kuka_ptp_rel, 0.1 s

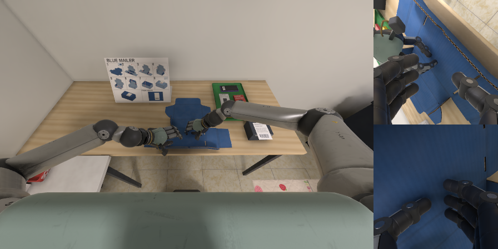R joints 66 36 -95 97 -42 -12 65, 520 -26 22, 16 49 -86, 24 83 51, 16, tips 0 -15 140, 23 19 147, 0 19 147, -23 19 147. L joints 32 57 -56 133 -45 -28 71, 418 66 128, 35 -60 -72, -37 62 -69, 44, tips 0 31 145, 23 -31 146, 0 -31 147, -23 -31 147. Torso joints 782. Base. Head 0 56. Camera 120 1 697, 56 0 -83, 0 -100 0

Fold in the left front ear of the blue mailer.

R: GRIP(56.9)
L: PTP_REL {A1 -0.14, A2 2.25, A3 0.40, A4 -0.66, A5 -0.27, A6 6.07, A7 -4.58}
L: GRIP(63.1)
